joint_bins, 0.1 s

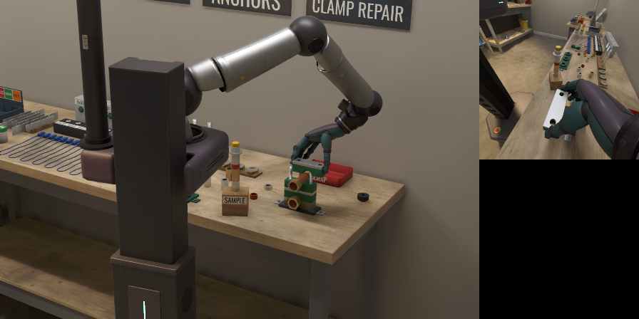R joints 51 71 20 63 4 88 -106, 420 -243 174, -49 11 -87, 22 98 0, 86, tips 14 -1 126, 21 100 125, 3 100 125, -12 94 121, -27 94 107. Torso joints 844. Base. Camera -1503 -717 969, 88 31 -37, 34 -94 0

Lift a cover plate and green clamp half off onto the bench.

131 133 126 127 126 125 123 190 128 128 128 128 128 128 128 128 128 128 128 128 128 128 128 128 128 128 128
